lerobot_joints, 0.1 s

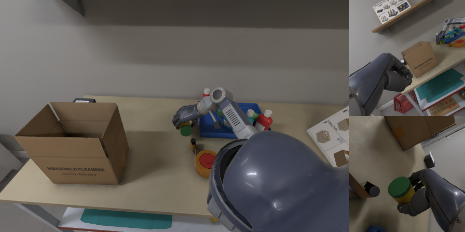R joints 90 54 -64 78 85 -78 -84, 448 -491 86, 30 -14 -94, 61 79 7, 50, tips 15 13 125, 21 78 125, 4 79 126, -12 76 122, -28 74 109. L joints 84 76 -51 83 132 -95 -42, 397 342 353, 9 -50 -86, -51 72 -47, 0, tips 15 -41 123, 22 -51 125, 5 -49 125, -13 -51 122, -28 -53 109. Torso joints 611. Base. Head -45 41. Camera 92 -60 631, 53 -54 -65, -71 -70 0
{"right_j1.pos": 90.3, "right_j2.pos": 53.7, "right_j3.pos": -63.6, "right_j4.pos": 78.2, "right_j5.pos": 84.9, "right_j6.pos": -77.8, "right_j7.pos": -83.7, "right_grip.pos": 52, "right_thumb_x.pos": 15.4, "right_thumb_y.pos": 12.9, "right_thumb_z.pos": 124.5, "right_index_x.pos": 21.5, "right_index_y.pos": 77.9, "right_index_z.pos": 125.4, "right_middle_x.pos": 4.0, "right_middle_y.pos": 78.5, "right_middle_z.pos": 125.6, "right_ring_x.pos": -12.3, "right_ring_y.pos": 75.7, "right_ring_z.pos": 121.7, "right_little_x.pos": -27.7, "right_little_y.pos": 73.5, "right_little_z.pos": 108.9, "left_j1.pos": 84.3, "left_j2.pos": 76.0, "left_j3.pos": -51.2, "left_j4.pos": 83.5, "left_j5.pos": 131.8, "left_j6.pos": -95.0, "left_j7.pos": -41.7, "left_grip.pos": 0, "left_thumb_x.pos": 14.9, "left_thumb_y.pos": -41.5, "left_thumb_z.pos": 123.4, "left_index_x.pos": 21.7, "left_index_y.pos": -51.1, "left_index_z.pos": 125.4, "left_middle_x.pos": 4.5, "left_middle_y.pos": -49.4, "left_middle_z.pos": 124.6, "left_ring_x.pos": -12.6, "left_ring_y.pos": -50.9, "left_ring_z.pos": 121.9, "left_little_x.pos": -27.9, "left_little_y.pos": -52.6, "left_little_z.pos": 109.0, "t1.pos": 610.9, "forward.pos": 0.0, "left.pos": 0.0, "turn_left.pos": 0.0, "pan.pos": -45.3, "tilt.pos": 40.7}

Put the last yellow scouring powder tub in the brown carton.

{"right_j1.pos": 88.0, "right_j2.pos": 55.1, "right_j3.pos": -60.6, "right_j4.pos": 74.4, "right_j5.pos": 88.7, "right_j6.pos": -80.2, "right_j7.pos": -74.7, "right_grip.pos": 37, "right_thumb_x.pos": 14.4, "right_thumb_y.pos": 27.9, "right_thumb_z.pos": 122.5, "right_index_x.pos": 20.5, "right_index_y.pos": 69.9, "right_index_z.pos": 124.4, "right_middle_x.pos": 4.0, "right_middle_y.pos": 72.5, "right_middle_z.pos": 124.6, "right_ring_x.pos": -12.5, "right_ring_y.pos": 74.7, "right_ring_z.pos": 121.7, "right_little_x.pos": -27.8, "right_little_y.pos": 73.3, "right_little_z.pos": 108.9, "left_j1.pos": 84.3, "left_j2.pos": 76.0, "left_j3.pos": -51.2, "left_j4.pos": 83.5, "left_j5.pos": 131.8, "left_j6.pos": -95.0, "left_j7.pos": -41.7, "left_grip.pos": 0, "left_thumb_x.pos": 14.8, "left_thumb_y.pos": -43.7, "left_thumb_z.pos": 122.3, "left_index_x.pos": 21.2, "left_index_y.pos": -48.2, "left_index_z.pos": 124.3, "left_middle_x.pos": 4.6, "left_middle_y.pos": -48.5, "left_middle_z.pos": 124.3, "left_ring_x.pos": -12.6, "left_ring_y.pos": -51.3, "left_ring_z.pos": 121.9, "left_little_x.pos": -27.9, "left_little_y.pos": -53.0, "left_little_z.pos": 109.0, "t1.pos": 610.9, "forward.pos": 0.1, "left.pos": 0.0, "turn_left.pos": 0.0, "pan.pos": -45.2, "tilt.pos": 40.8}
